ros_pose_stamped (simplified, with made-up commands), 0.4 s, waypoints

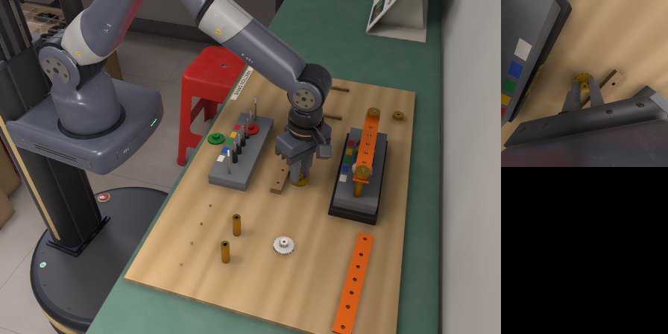R 598 23 831, 0 0 -100, -50 -86 0, 19. Base. Camera 773 -647 1521, -29 66 -70, 92 40 0
pose: {position: {x: 0.5976, y: 0.0228, z: 0.8312}, orientation: {x: 0.966, y: -0.260, z: 0.000, w: 0.002}}
gripper: {position: 0.0188}
base: {forward: 0.0000, left: 0.0000, turn_left: 0.000}

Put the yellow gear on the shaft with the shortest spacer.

pose: {position: {x: 0.5971, y: 0.0227, z: 0.8368}, orientation: {x: 0.966, y: -0.260, z: 0.000, w: 0.001}}
gripper: {position: 0.0004}
